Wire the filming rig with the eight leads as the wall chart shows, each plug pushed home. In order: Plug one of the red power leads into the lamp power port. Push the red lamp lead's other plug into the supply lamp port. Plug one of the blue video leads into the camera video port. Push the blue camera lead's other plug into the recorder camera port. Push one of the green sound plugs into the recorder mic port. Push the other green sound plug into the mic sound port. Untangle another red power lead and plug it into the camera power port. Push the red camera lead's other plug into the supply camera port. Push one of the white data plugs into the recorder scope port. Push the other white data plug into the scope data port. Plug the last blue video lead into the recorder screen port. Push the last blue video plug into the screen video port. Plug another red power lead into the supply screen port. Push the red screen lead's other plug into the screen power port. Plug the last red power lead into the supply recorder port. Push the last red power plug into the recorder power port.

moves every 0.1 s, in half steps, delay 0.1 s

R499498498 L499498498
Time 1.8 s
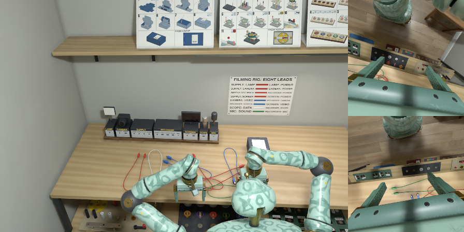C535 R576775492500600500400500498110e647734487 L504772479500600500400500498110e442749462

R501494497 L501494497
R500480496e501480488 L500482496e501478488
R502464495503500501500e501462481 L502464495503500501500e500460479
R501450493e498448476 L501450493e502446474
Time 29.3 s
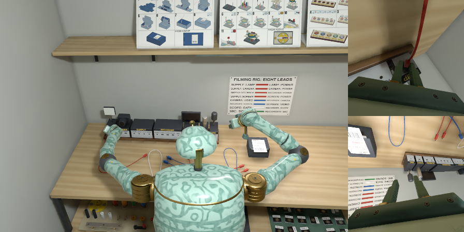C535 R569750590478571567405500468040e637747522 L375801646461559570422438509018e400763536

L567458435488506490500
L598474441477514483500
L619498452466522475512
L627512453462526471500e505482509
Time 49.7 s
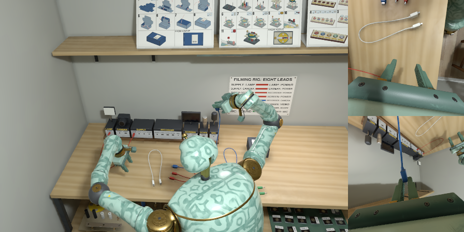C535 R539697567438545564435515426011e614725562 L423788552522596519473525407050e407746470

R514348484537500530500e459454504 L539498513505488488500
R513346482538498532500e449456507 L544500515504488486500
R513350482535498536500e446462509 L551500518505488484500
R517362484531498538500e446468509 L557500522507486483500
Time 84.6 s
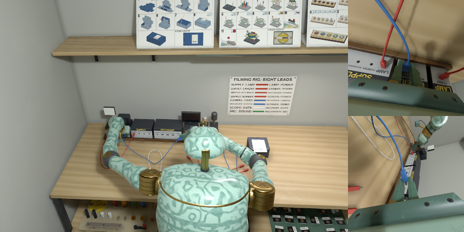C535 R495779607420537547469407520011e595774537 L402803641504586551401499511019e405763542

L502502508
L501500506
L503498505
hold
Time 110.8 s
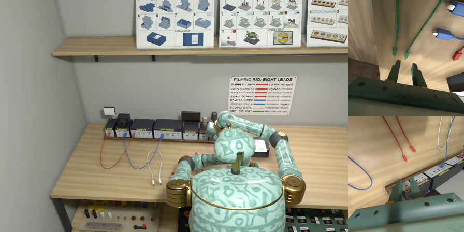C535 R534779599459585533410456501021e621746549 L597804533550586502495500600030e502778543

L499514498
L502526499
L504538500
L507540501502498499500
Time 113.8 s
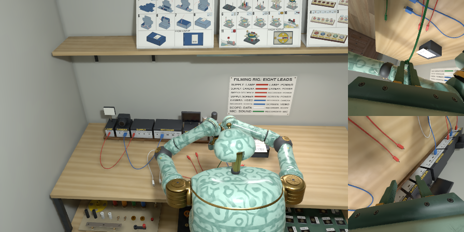C535 R534782603445574538430434527050e627754548 L571754556574565514475507597010e472760546

R499502503500506509500 L487362514500488479500e498430501
R500502504501506506500 L488362511500486479500e502430499
R499500503501506506500 L487360509500486479500
R501502502500506509500 L484360509499486478500
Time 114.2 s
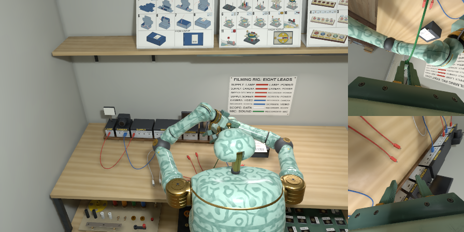C535 R534782604443571541435430531050e628756548 L568725559581554522467511594010e471744546

R499500503500506509500 L482362509501486477500
R499502503502506508500 L480362509501486477500
R499500503502506508500 L476362506501486477500e507434483
R501500502502508508500 L472364506501486477500e511438483
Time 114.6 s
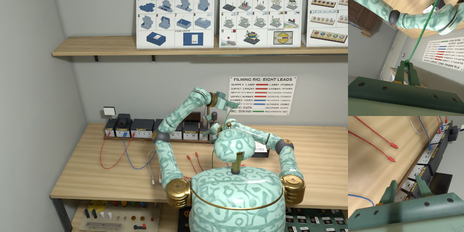C535 R533783605440567544441426533050e630758547 L564695562586541530460517590010e471729544

R500502504501508506500 L470364507501484477500
R499502503501506506500 L466368509501484477500
R499498503502504508500 L467378506501484477500
R501500502501504506500 L471396504500486479500
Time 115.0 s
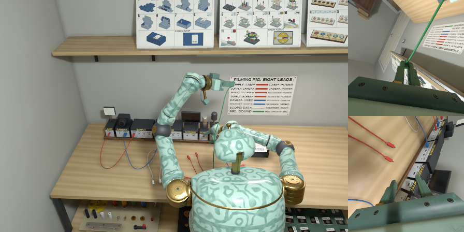C535 R533784606439564547447423536050e631761547 L557666564588526539455524586010e474714538

R501500502500504504500 L478426505500490487500
L486456503500494491500
R500500500 L492478502
L497492499501498497500
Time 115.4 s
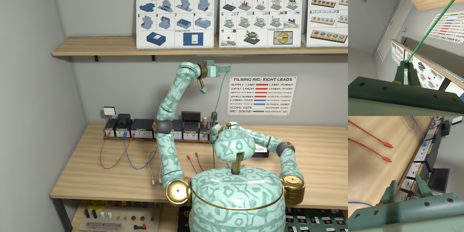C535 R534784606438562549450421536050e631762547 L552650564588517545452530582010e475706534

hold
hold
hold
hold
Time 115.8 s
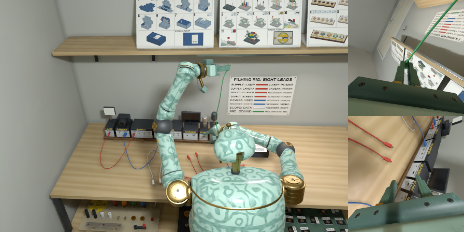C535 R534784607438562549450421536050e631762547 L552649565587516546451530582010e475706534

R499498498501500502500
hold
hold
hold
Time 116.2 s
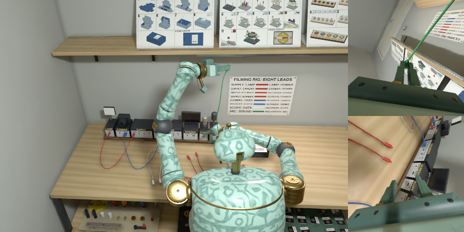C535 R533784607438561549451421536050e632762546 L552649565587516546451530582010e475706534

hold
hold
hold
hold
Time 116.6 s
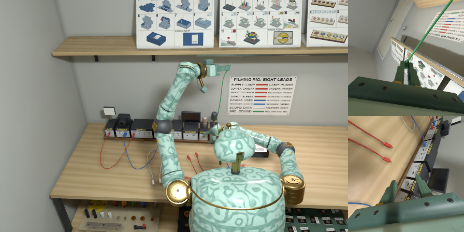C535 R533784607438561549451421536050e632762546 L552649565587516546451530582010e475706534

hold
hold
hold
hold
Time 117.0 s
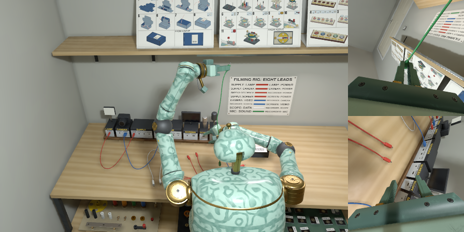C535 R534784607438561549451421536050e632762546 L552649565587516546451530582010e475706534

hold
hold
hold
hold
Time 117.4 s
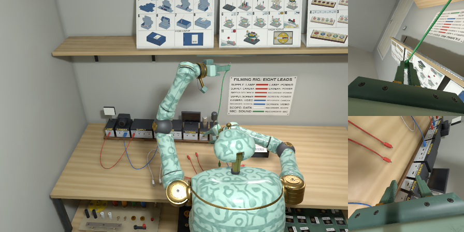C535 R534784607438561549451421536050e632762546 L552649565587516546451530582010e475706534

R497498499494506501500 L489492513501496497500
R494498497483512502500 L473482530501492493500
R487496493464520510500 L445466559499484485500
R487492489449526518500 L424456579500478479500
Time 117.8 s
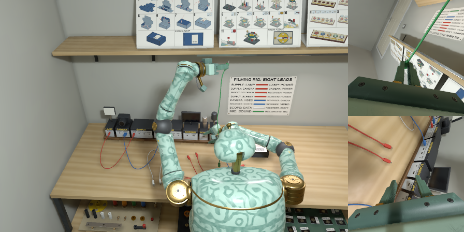C535 R533784606439563548453423543050e630761547 L549648568586514548450531581010e475706534

R493486483442526527500 L422454583500476479500
R506484477440522532500 L430458576501478481500
R521482468438512538500 L446464561503480485500
R536478461438504538500 L458474545503484489500
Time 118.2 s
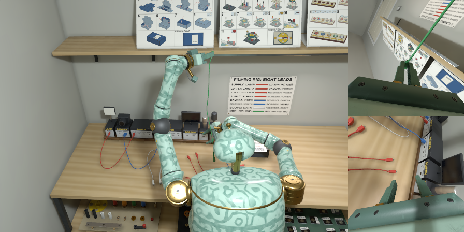C535 R532782603434568531476441577050e628760548 L534639584580503561443539573010e474705532

R548476454437496536500 L470480532502488492500
R551476452439490535500 L479486520501492493500
R539482454445490532500 L485490515500494496500
R520490457452492528500 L489492513501496497500
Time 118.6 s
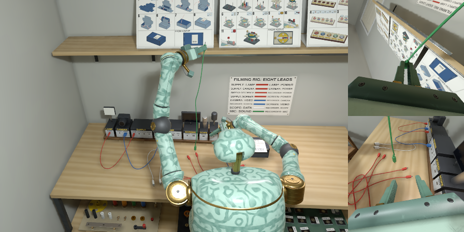C535 R541777595418557502486477596050e637765545 L527635592574497567440542568010e474703531

R496502468467496518500 L492494506
R481510481484498509500 L496496500
R481508490
hold
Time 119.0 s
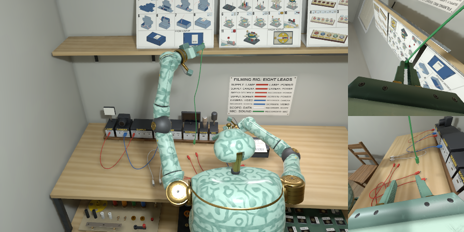C535 R542777588411543486485500599050e638770543 L525634594573496568439542567010e475703531

hold
R502498499500500500500
hold
hold
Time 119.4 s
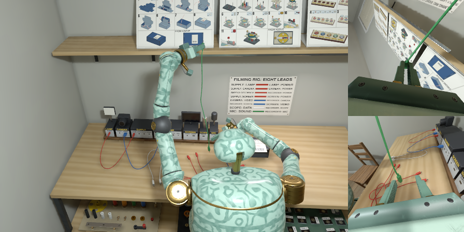C535 R541778588411543486484500599050e637770543 L525634594573496568439542567010e475702531

hold
hold
hold
hold
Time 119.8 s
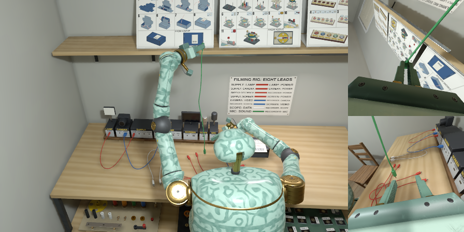C535 R541777588411543486484500599050e637770543 L525634594573496568439542567010e474702531

hold
hold
hold
hold
